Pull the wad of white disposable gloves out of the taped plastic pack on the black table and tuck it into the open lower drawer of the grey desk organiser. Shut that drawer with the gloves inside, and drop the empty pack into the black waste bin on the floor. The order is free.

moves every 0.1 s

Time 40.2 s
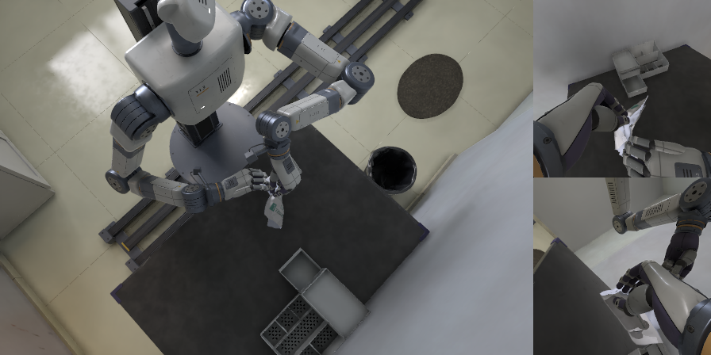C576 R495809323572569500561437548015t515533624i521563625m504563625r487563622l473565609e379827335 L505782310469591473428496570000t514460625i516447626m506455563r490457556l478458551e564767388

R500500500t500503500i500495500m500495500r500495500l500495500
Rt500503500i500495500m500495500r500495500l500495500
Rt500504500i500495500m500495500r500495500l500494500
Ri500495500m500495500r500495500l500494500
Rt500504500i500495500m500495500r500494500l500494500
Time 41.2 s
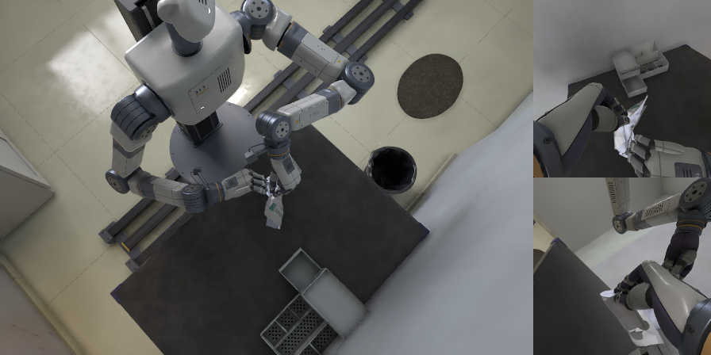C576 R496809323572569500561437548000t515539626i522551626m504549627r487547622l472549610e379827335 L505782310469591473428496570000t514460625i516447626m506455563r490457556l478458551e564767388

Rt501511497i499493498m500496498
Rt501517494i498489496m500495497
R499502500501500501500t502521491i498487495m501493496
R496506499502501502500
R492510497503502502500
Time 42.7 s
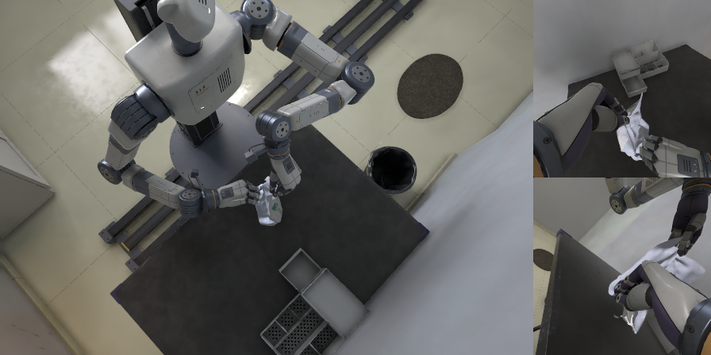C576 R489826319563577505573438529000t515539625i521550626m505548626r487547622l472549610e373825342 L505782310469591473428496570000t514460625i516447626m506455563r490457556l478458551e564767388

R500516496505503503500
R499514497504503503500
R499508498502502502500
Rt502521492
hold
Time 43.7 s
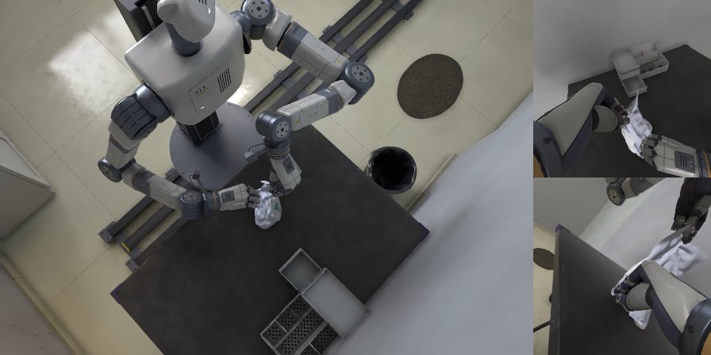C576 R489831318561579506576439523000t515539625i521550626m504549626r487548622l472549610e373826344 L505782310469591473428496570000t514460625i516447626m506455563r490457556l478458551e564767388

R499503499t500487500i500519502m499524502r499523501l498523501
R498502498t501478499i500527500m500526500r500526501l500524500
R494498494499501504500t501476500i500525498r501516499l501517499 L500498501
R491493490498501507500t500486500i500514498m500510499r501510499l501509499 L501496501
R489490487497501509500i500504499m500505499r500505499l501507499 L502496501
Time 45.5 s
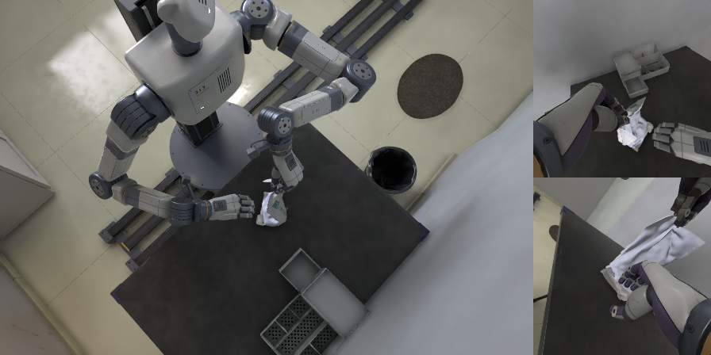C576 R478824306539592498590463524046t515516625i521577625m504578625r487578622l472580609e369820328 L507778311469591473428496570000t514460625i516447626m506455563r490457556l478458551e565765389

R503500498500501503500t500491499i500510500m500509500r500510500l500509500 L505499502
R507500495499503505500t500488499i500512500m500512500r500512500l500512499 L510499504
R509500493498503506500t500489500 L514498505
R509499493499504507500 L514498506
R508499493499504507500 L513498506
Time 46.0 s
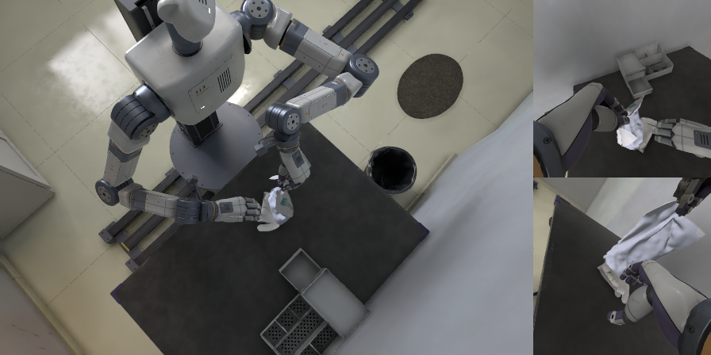C576 R481824303529595495594472520070t515504624i521589625m504589625r487589622l472592608e375820323 L512777314469591473428496570000t514460625i516447626m506455563r490457556l478458551e567765393

R508499493499504507500 L512499505
R508500493499503507500 L512498505
R508500493499503506500 L513498505
R508500493498504506500 L513498505
R508499494498504506500e515498486 L512498505
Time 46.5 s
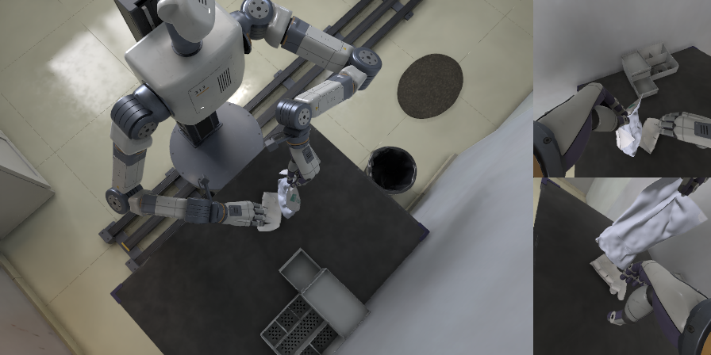C576 R485824300518598491598484514070t515504625i521589625m504590625r487589622l472592608e384821316 L518776316469591473428496570000t514460625i516447626m506455563r490457556l478458551e570766400

R505499497499502504500 L507499503
hold
hold
hold
hold
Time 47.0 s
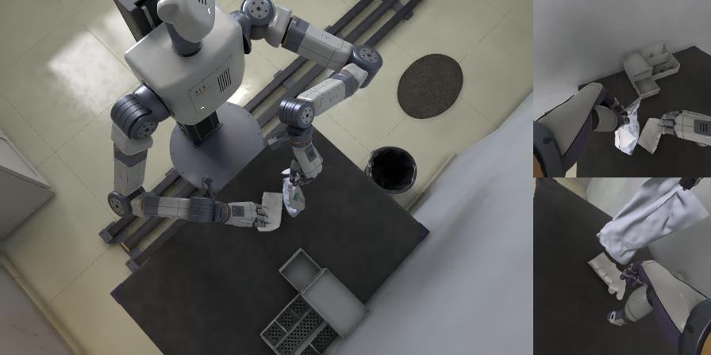C576 R485824299515598491598486513070t515504625i521589625m504590625r487589622l472592608e386820313 L520776317469591473428496570000t514460625i516447626m506455563r490457556l478458551e571766401

hold
hold
hold
hold
hold
R511501503504502503500t500497500i500504500m500504500r500504500l500503499 L508497506
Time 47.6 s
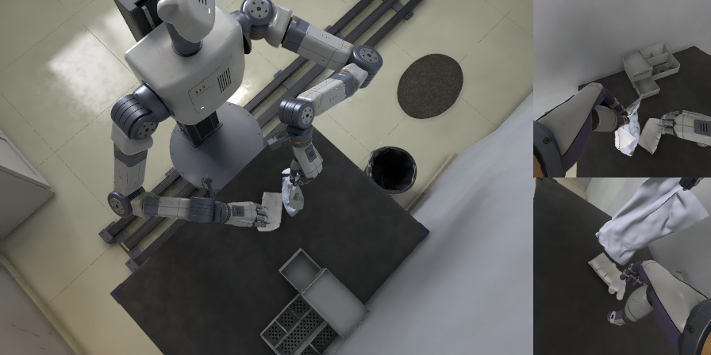C576 R486824299515598491598486513071t515504625i521589625m504590625r487590622l472592608e386820313 L520776317469591473428496570000t514460625i516447626m506455563r490457556l478458551e570766401

R521502507508504505500e537511500 L515495511e508495519
R526502510509504506500t500497500e546515507 L520494514
R524504511508504505500e544515514 L519494515
R520505509506503504500e537512515 L518494514
R517507507505503504500e528508512 L517494513
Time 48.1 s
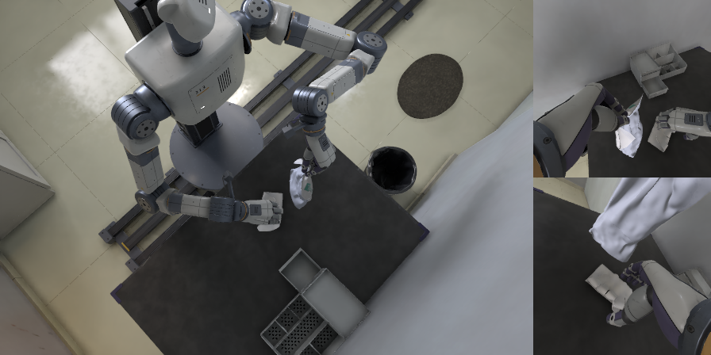C576 R497826304506600504600494505078t515500625i521593625m504593625r487593622l472595607e405827317 L529773324469591473428496570000t514460625i516447626m506455563r490457556l478458551e574764412

R515509505504502503500 L518494514
R512511504503501502500 L517495513
R508512504 L511497509
R505512503
R503513501500501500500
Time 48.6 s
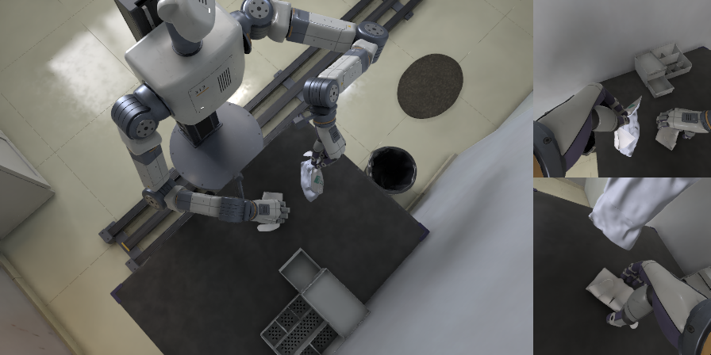C576 R502832306503600508600496503078t515500625i521593625m504593625r487593622l472595607e411828320 L535771328469591473428496570000t514460625i516447626m506455563r490457556l478458551e576763420

R501513500
hold
R500503500
hold
hold
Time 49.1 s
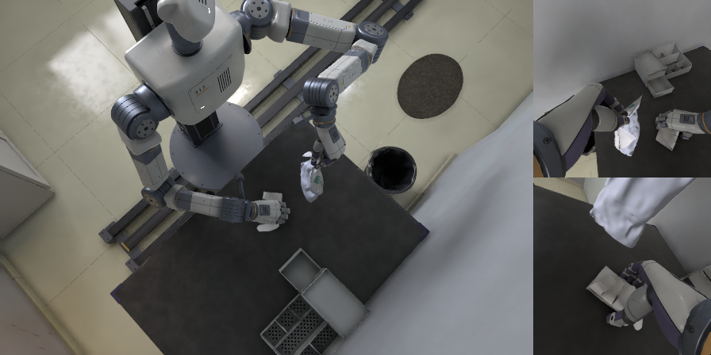C576 R502835306503600508600497502078t515500625i521593625m504593625r487593622l472595607e410829321 L535771328469591473428496570000t514460625i516447626m506455563r490457556l478458551e576763420

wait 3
R500500500500499500500i500498501m500498501l500499500 L502500500
R500500498499498501500t500504500i500494501m500494501r500496500l501496502 L510499504500499499500
R500499497498496502500i500494500m500495500 L519499509500497498500
Rt500504500i500497500m500495500r500496500l500490502 L524499512500495498500
R501499500t500504500i500497500m500495500r500496500l500492501 L525498512500495498500
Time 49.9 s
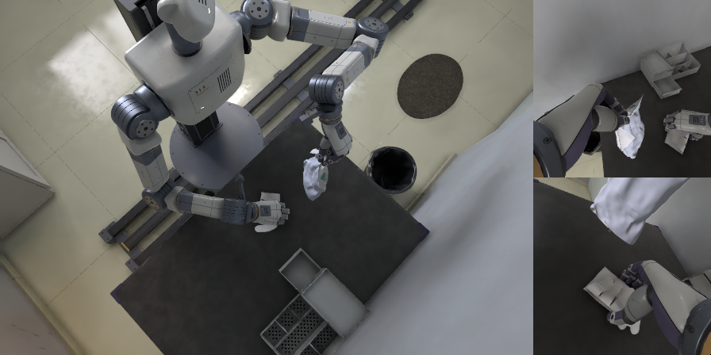C576 R502835305501600506600499506069t515504625i521588626m504588625r487590622l473589609e411828319 L541771331472592472426497567000t514460625i516447626m506455563r490457556l478458551e577763425

Rt500504500i500496500m500495500r500496500 L524498511501496498500
Rt500504500m500495500r500496500l500496500 L524498510501496498500
Rt500504500i500496500m500495500r500495500l500496500 L525499511501495498500
Rt500504500i500496500m500495500r500495500l500496500 L525498511500495498500
Rt500504500i500496500m500495500r500495500l500496500 L525498511500495497500
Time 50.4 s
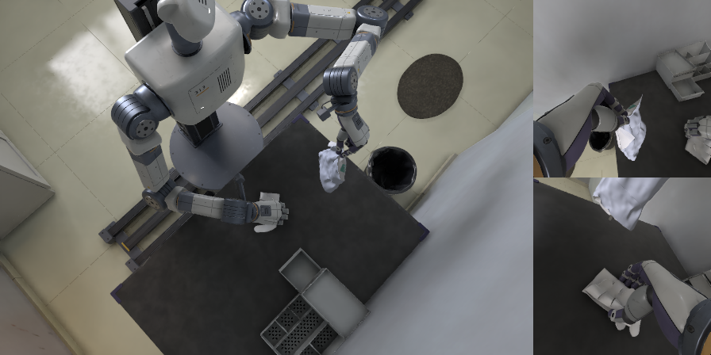C576 R502834305501600506600499506058t515509625i521583626m504580626r487583622l473580609e411828319 L554770336477593471420499561000t514460625i516447626m506455563r490457556l478458551e577762434

Rt500504500i500495500m500495500r500495500l500496500 L524498511501496497500
Rt500504500i500495500m500495500r500495500l500496500 L524499511501496498500
Rt500505500i500495500m500495500r500495500l500496500 L524499511501496498500
Rt500505500i500495500m500494500r500495500l500496500 L524498511500495498500
Rt500505500i500494500m500494500r500494500l500496500 L525498511500495498500
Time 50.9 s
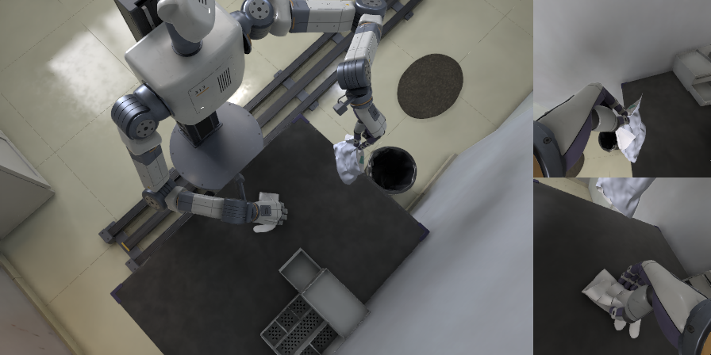C576 R502834305501600506600498506046t515514625i521577626m504573626r487575622l472574609e411828319 L567769342483594470416502554000t514460625i516447626m506455563r490457556l478458551e577761442

R500499500t500505500i500494500m500494500r500494500l500495500 L524498511500495498500
Rt500505500i500494500m500494500r500494500l500495500 L524499511501496498500
Rt500505500i500493500m500494500r500494500l500495500 L525499510501495498500
Rt500506500i500493500m500494500r500494500l500495500 L525499510501495498500e499495513
Rt500506500i500493500m500494500r500494500l500495500 L525499510500495497500
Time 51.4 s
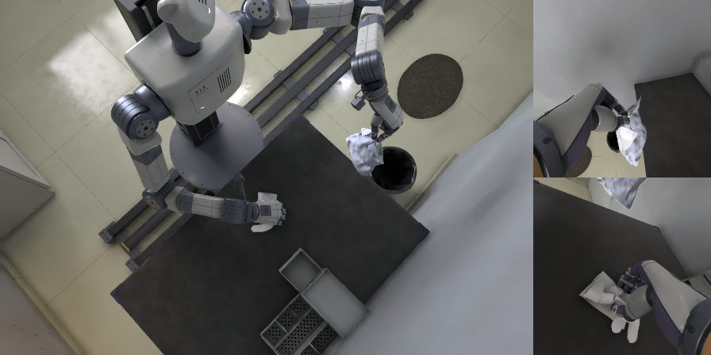C576 R502834305501600506600498506031t515520625i521568626m504565626r487566622l472566609e411828319 L580769347489595470412504547000t514460625i516447626m506455563r490457556l478458551e576760448

Rt500506499i500493499m500493499r500494500l500494500 L524499510500496497500
Rt500506499i500492499m500493499r500494500l500494500 L525500509500496498500
Rt500506499i500493499m500493499r500494500l500494500 L525501509501495498500
Rt500505500i500495500m500494500r500494500l500494500 L525501509501495498500
Rt500505500i500495500m500494499r500494500l500494500 L525501509501495498500
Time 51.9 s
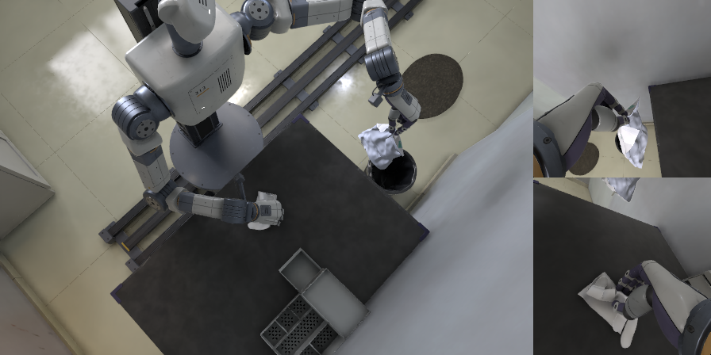C576 R502834305501600506600498506017t515526624i521558625m504557626r487557622l472557610e411829319 L593769352495595470409508540000t514460625i516447626m506455563r490457556l478458551e575759453

Rt500505500i500495500m500494499r500494499l501494500 L525501509500495498500
Rt500507500i500494500m500493499r500494499l501494500 L525501508500495497500
Ri500494500r500494500l501495500 L525501508500495497500
Rt499503499i500494499m500493499 L525502508501495498500
Rt499505499i500494498m501497499 L526502508501495498500
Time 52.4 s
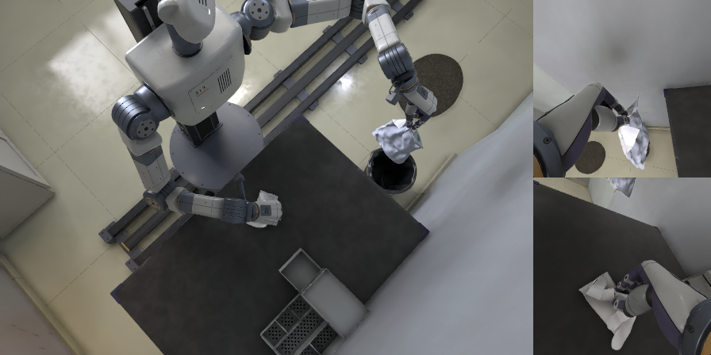C576 R502834306501600506600498506009t516528625i522553626m503551626r487549622l473549610e412828319 L607769357501596471406511532000t514460625i516447626m506455563r490457556l478458551e575759455

R499501499t500512497i499494498m501496498 L526502507501495498500
R499496499t501519495i499493497m501495497 L525502507500495497500
R498489497t501523493i498491496m501494497 L525502507500495497500
R499482495500500499500 L525503508501495498500e500496500
R499476494499500498500 L526503508501495498500
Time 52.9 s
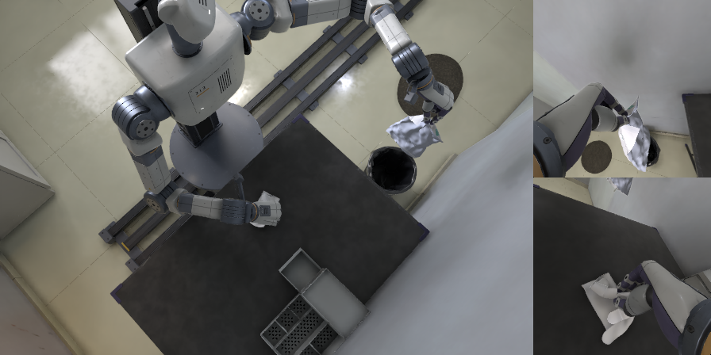C576 R502830304501600506600498506002t514533624i520551625m505550626r487548622l473549610e412827317 L620770360507596472404514524000t514460625i516447626m506455563r490457556l478458551e574759455

R500471492498500496500i500490496 L525502508500495497500
R500468490497501494500 L525502508500495497500
R500465488495501491500m500494497 L525502507501495498500
R500463487494501489500 L526502507501495498500
R500463486494500489500 L525502508500495497500
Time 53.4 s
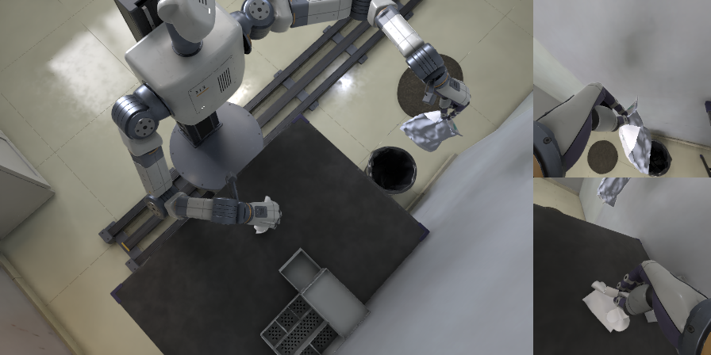C576 R502813299514599499599486506000t515535624i522550625m504549626r487548622l473549610e415824312 L634771364513596474403518516000t514460625i516447626m506455563r490457556l478458551e575759454

R501466487495500489500 L523502507500496497500
R501477492496500492500 L515502505500497499500
hold
hold
hold
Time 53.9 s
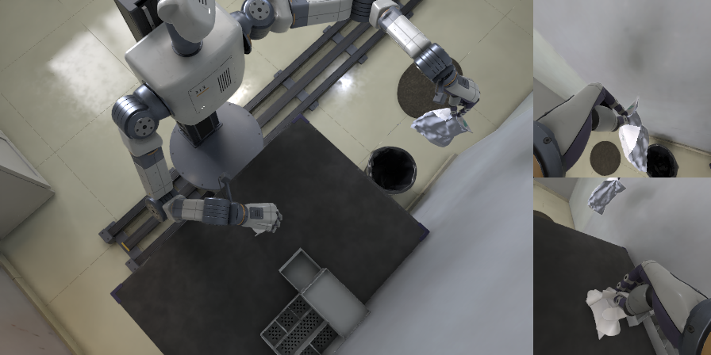C576 R503803295525597494597476507000t515535624i522551625m504549626r487548622l473549610e416822310 L640772366516595475403520511000t514460625i516447626m506455563r490457556l478458551e575760453

hold
R500500500
hold
hold
hold
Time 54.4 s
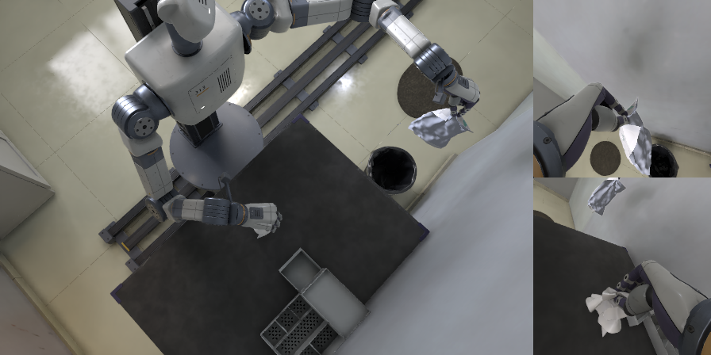C576 R503803295525597494597476507000t515535624i522550625m504549626r487548622l473549610e416823310 L640772366516595475403520511000t514460625i516447626m506455563r490457556l478458551e575760453

hold
hold
hold
hold
hold
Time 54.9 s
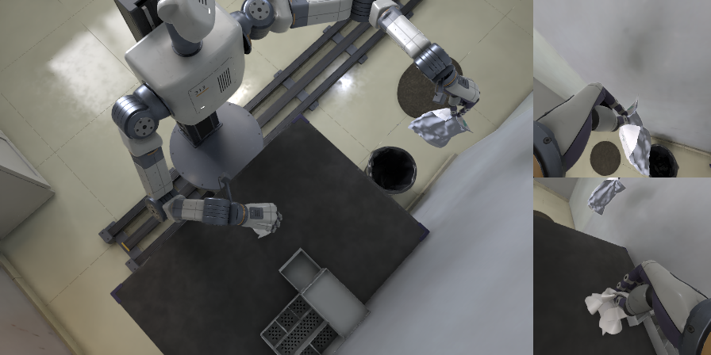C576 R503803295525597494597476507000t515535624i522550625m504549626r487548622l473549610e416822310 L640772366516595475403520511000t514460625i516447626m506455563r490457556l478458551e575760453

hold
hold
hold
hold
hold
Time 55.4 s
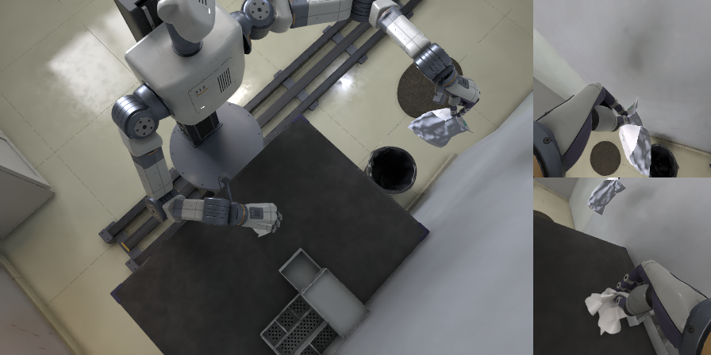C576 R503803295525597494597476507000t515535624i522550625m504549626r487548622l473549610e416823310 L640772366516595475403520511000t514460625i516447626m506455563r490457556l478458551e575760453

hold
hold
hold
hold
hold
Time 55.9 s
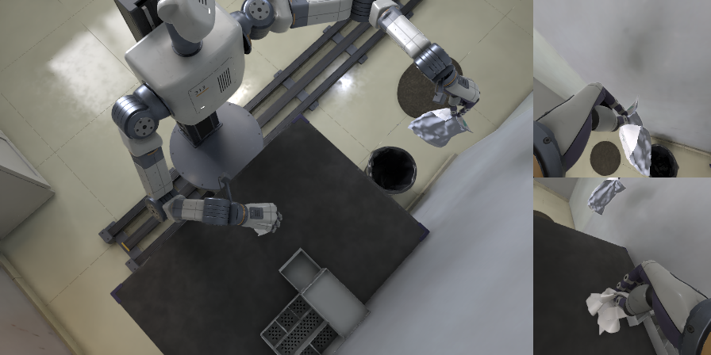C576 R503803295525597494597476507000t515535624i522550625m504549626r487548622l473549610e416823310 L640772366516595475403520511000t514460625i516447626m506455563r490457556l478458551e575760453

Rt502516495
hold
hold
hold
Ri498489496
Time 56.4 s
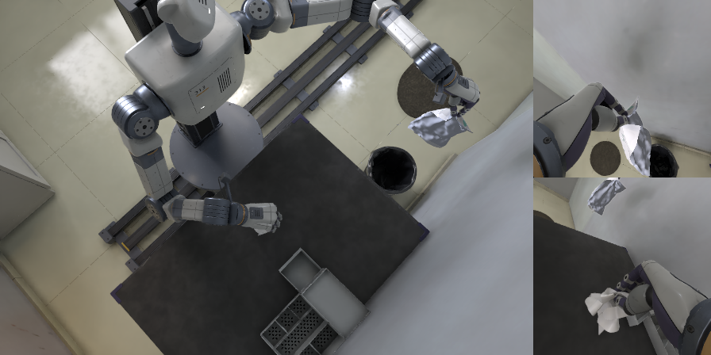C576 R503803295525597494597476507000t515536624i522551625m504550626r487548622l473549610e416823310 L640772366516595475403520511000t514460625i516447626m506455563r490457556l478458551e575760453

Rt502516494
Rm500494497
Rt502517494
Rm500493497
hold
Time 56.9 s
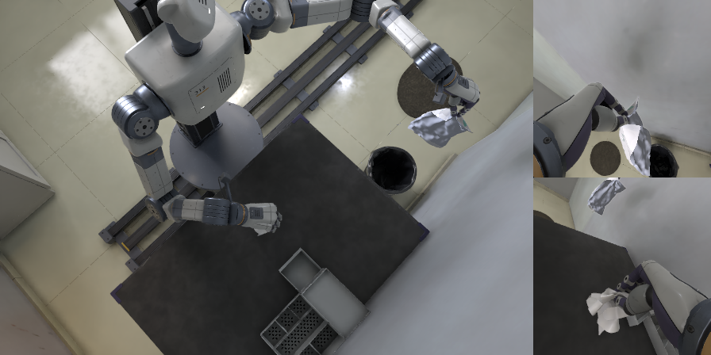C576 R503803295525597494597476507000t514535624i521551626m504549626r487548622l473549610e416823310 L640772366516595475403520511000t514460625i516447626m506455563r490457556l478458551e575760453

hold
Ri499488495
Rt502518494
hold
hold
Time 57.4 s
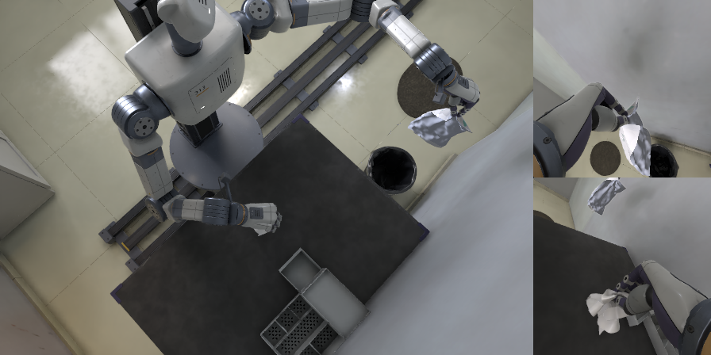C576 R503803295525597494597476507000t514536624i523550626m503549626r487548622l473549610e416823310 L640772366516595475403520511000t514460625i516447626m506455563r490457556l478458551e575760453

hold
hold
R506491492500499500500 L502515502
R512483483500497499500 L504530504
R516481478500496499500 L505540505
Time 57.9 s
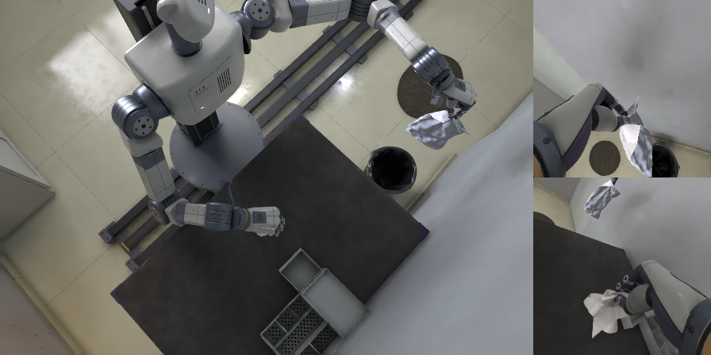C576 R506799291526597494596475509000t514536624i523550626m503549626r487548622l473549610e419820307 L641780367516595475403520511000t514460625i516447626m506455563r490457556l478458551e574761454

R516486477500496499500 L505539505
R516489477500496499500 L504538506
R517491476500496498500 L504538506e496508508
R518494476500497499500 L504538505e497506506
R518497475500497499500 L505538505
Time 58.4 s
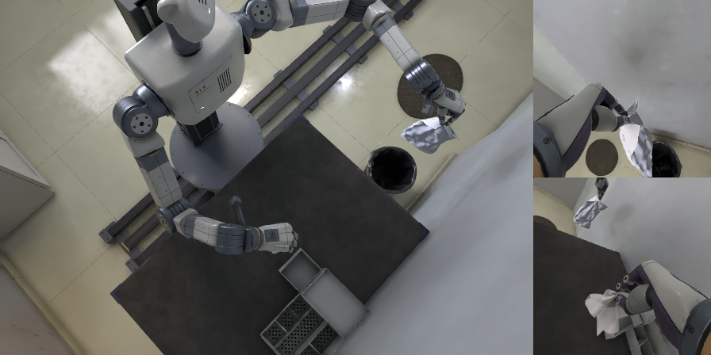C576 R515794278527596497595474515000t514536624i523550626m503549626r487548622l473549610e427813299 L643800370516595475403520511000t514460625i516447626m506455563r490457556l478458551e572766459

R517498476500497499500 L505539505
R516499477500497499500 L504539505
R516499479500497499500 L504538505
R516499480 L504538506
R514499481500498499500 L504538505
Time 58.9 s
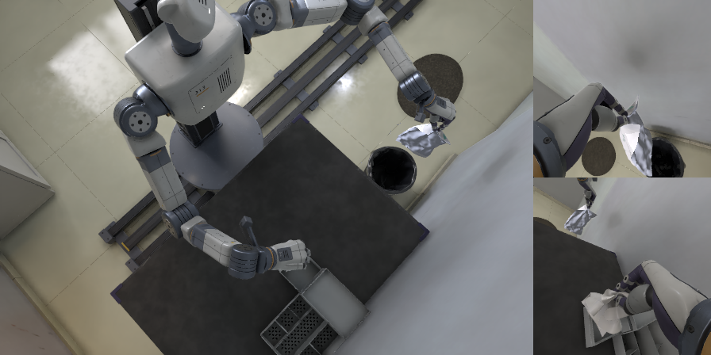C576 R523794267529596499594472520000t514536624i523550626m503549626r487548622l473549610e434806295 L646820373516595475403520511000t514460625i516447626m506455563r490457556l478458551e571772459

R513500482500498499500 L504538505
R513501483500498499500 L504538505
R512501485 L504536505e499509495
R507500490499499499500 L503523503
hold
